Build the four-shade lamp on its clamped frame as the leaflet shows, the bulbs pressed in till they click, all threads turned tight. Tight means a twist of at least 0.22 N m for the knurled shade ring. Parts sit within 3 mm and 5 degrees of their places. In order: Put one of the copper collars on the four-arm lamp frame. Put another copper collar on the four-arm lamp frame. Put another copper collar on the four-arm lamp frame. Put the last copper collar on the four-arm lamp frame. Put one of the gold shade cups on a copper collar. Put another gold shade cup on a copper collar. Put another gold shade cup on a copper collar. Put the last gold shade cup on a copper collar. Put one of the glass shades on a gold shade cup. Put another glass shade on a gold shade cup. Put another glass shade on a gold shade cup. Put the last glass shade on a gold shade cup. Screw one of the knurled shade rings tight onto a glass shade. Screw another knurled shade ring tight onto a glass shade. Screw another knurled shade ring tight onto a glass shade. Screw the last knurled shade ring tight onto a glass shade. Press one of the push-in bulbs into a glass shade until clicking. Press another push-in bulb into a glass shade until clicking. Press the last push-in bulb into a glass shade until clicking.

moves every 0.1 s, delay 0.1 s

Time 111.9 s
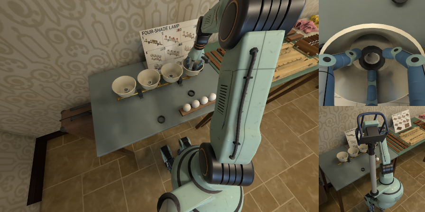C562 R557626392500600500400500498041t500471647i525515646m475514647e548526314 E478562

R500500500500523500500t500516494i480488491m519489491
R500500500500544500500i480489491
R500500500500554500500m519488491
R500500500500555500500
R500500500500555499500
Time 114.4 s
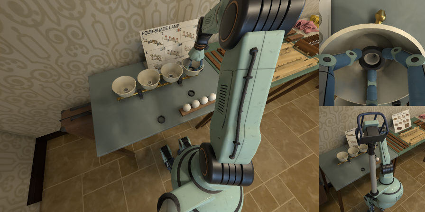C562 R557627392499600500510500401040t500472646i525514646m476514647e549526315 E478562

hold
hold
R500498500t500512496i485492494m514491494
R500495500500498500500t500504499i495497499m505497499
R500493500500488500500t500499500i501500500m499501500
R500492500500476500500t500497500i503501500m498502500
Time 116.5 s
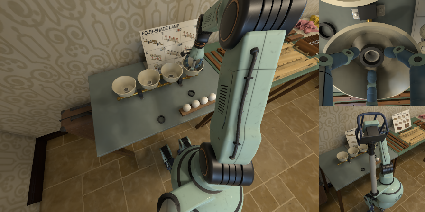C562 R557624392501600500517500599050t500467646i529516646m471517646e548525314 E478562

R500500500500446500500
R500500500500445500500
R500500500500444500500
R500501500500444501500
R500503500500447501500
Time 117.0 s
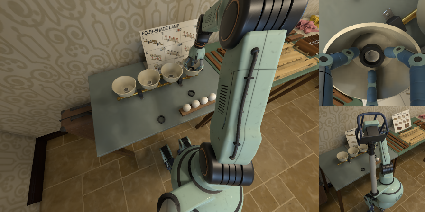C562 R557624392501600500422500563050t500467646i529516646m471517646e548525314 E478562

R500505500501457500500
R500505500501469500500
R500503500500483500500
Ri501501500m499501500
hold
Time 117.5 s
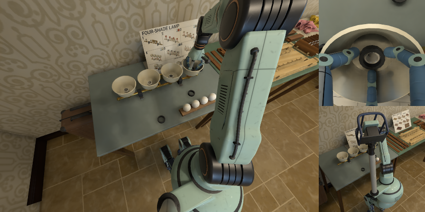C562 R557626392500600501400500497049t500467646i528516646m472516646e549526314 E478562

Rt500499500
Rt500504500i496499500m503498500
Ri496498500
Rt500505500m503498500
R500501500t500502500i501500500m499500500
Rt500505498i493496498m507496498
Rt500511496i485492494m514492494
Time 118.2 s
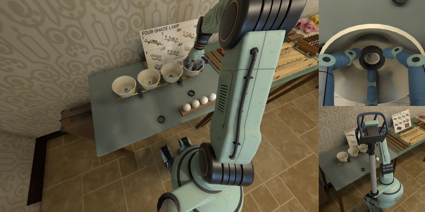C562 R557626392500600501400500497044t500470647i527515647m473515646e548526314 E478562

Rt500515494i480489491m520489491
hold
R500500500500504500500m518490492
R500500500500523500500
R500500500500544500500
R500500500500553500500
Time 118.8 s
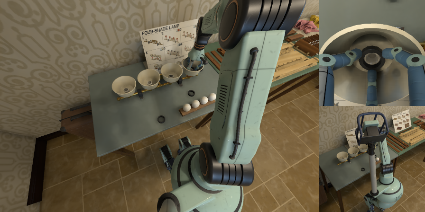C562 R557627392500600501402500521041t500472646i525514646m475515646e548526314 E478562

R500500500500556500500
R500500500500556500500
R500500500499556500500
R500500500499555500500
R500500500500556499500
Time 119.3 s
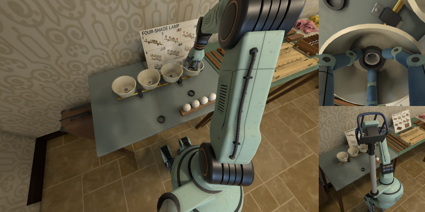C562 R557627392500600500471500596041t500472646i525514646m475515646e548526315 E478562

R500500500500555499500
R500500500500554500500
R500500501500556500500
R500500500500556499500
R500500500499555499500
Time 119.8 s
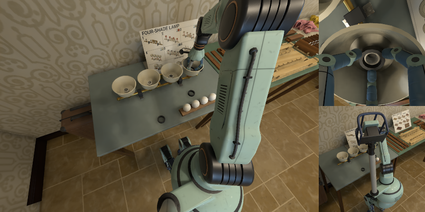C562 R557627392500600500569500573041t500472646i525514646m475514646e548526315 E478562

R500500500499556500500
R500500500500555500500
R500500500500555499500
R500500500500556499500
R500500500500556500500
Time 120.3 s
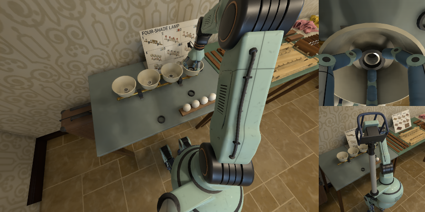C562 R557627392500600500597500475041t500472646i525514646m475514646e549526315 E478562

R500500500499555500500i481491492m518489492
R500500500499555500500
R500500500499556499500
R500501500499551499500
R500501500499532500500
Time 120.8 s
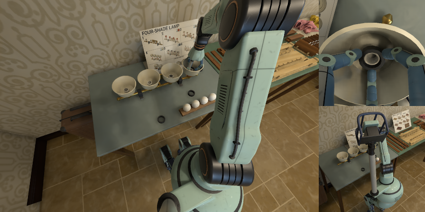C562 R557627392500600500527500404041t500472646i525514646m475514646e549526315 E478562

R500500500500511500500
hold
hold
R500498500t500511496i486493494m514492494
R500496500499498500500t500504499i495498499m505497499
R500494500499489501500t500499500i501500500m499501500
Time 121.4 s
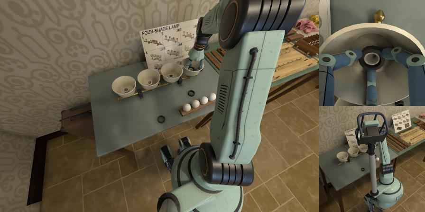C562 R557627392500600501509501400041t500472646i525514646m475514646e549526315 E478562

R500493500500476501500t500497500i503501500m498502500
R500495500501461500500
R500499500500448500500t500497500m498501500
R500500500500444500500t500498500i502501500m498501500
R500500500500442501500
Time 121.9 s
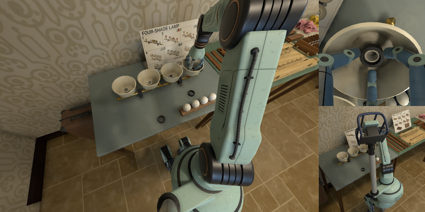C562 R557625392500600500561500421047t500468646i527516646m473516646e549526314 E478562

R500500499500442501500
R500501500500442500500
R500500500500442500500t500499500
R500500500500442501500
R500500500500443501500
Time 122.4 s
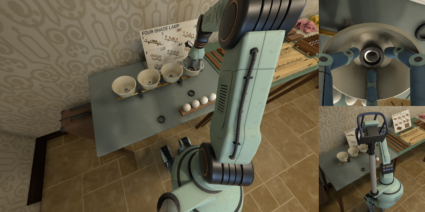C562 R557625392501600499598500519050t500467646i529516646m471516646e548526314 E478562

R500500500500443501500
R500500500500443501500
R500500500501442500500
R500500500501442500500
R500500500500442500500
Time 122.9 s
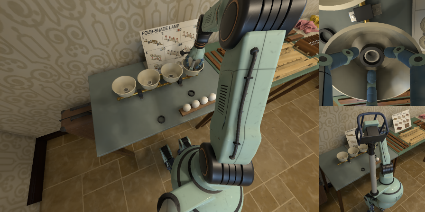C562 R557625392501600500528500596050t500466646i529516646m471516646e548525314 E478562

R500500500500443500500
R500500500500443501500
R500500500500442501500
R500500500500443500500
R500500500500442500500
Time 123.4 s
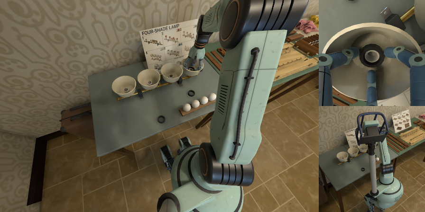C562 R557625392500600500427500568050t500466646i529516646m471516646e548525314 E478562

R500500500500442500500
R500501500500443500500
R500503500500445501500
R500505500500455501500
R500505500501469500500
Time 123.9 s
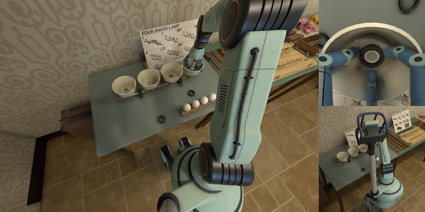C562 R557625392500600500406500467050t500466646i529516646m471516646e549526314 E478562

R500504500501483500500i501501501
Rt500500501m498501501
Ri502501501
Ri503501501m497502501
Rt500506500i497498501m503498501
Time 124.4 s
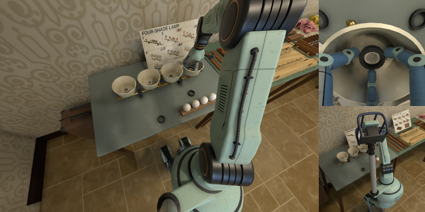C562 R557626392500600501420501440048t500467647i527516647m473516646e549526314 E478562

R500503500i496497500m504498500
Rt500506500i495497500m505497500
Rt500504499i495497498m505497498
R500501500499504500500t500511496i486492494m513492495
R500501500499524500500t500518492i478487489m521487489
